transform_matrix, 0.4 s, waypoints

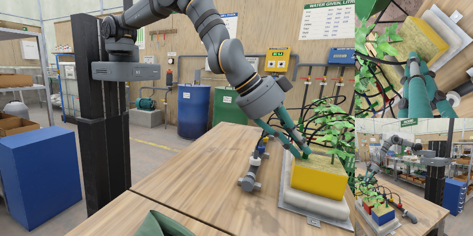R 782 -147 130, 64 22 -73, -7 -94 -34, 15. Base. Camera 724 -691 320, -46 85 -25, 87 49 2
matrix: 0.762 -0.065 0.645 0.782 -0.265 -0.939 0.218 -0.147 0.591 -0.337 -0.733 0.130; gripper: 0.015
base: 0.000 0.000 0.000

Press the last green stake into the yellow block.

matrix: 0.765 -0.067 0.641 0.781 -0.266 -0.939 0.218 -0.148 0.587 -0.337 -0.736 0.132; gripper: 0.040
